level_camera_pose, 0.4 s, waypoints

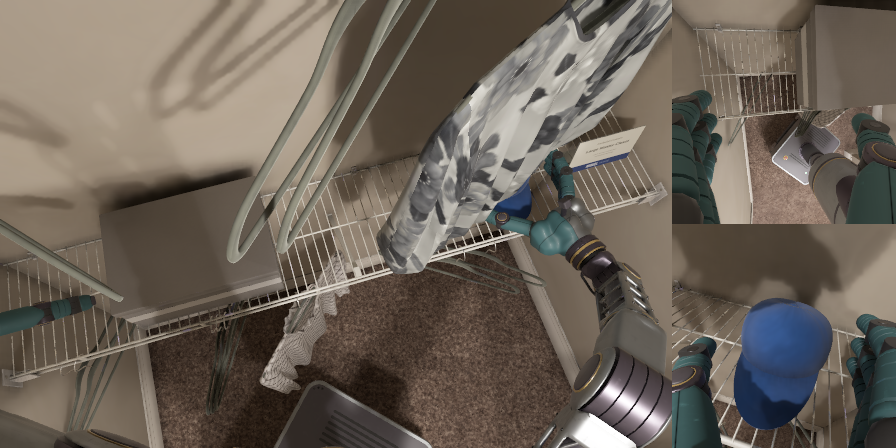R 460 1199 571, -43 32 84, 86 -15 50, 202, tips 0 -119 232, 37 117 235, 0 116 235, -37 117 234. L -599 968 179, 12 93 35, 96 -20 20, 202, tips 0 120 232, 37 -116 234, 0 -117 235, -37 -116 235. Camera 2308, 0 93 36, 100 1 0
R615800393457532584586485550202t500500500i500500500m500500500r500500500 L350742295512593535596480520202t500500500i500500500m500500500r500500500

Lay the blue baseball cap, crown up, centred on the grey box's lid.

R610804403458532585586485548192t500507500i500492500m500491500r500490500
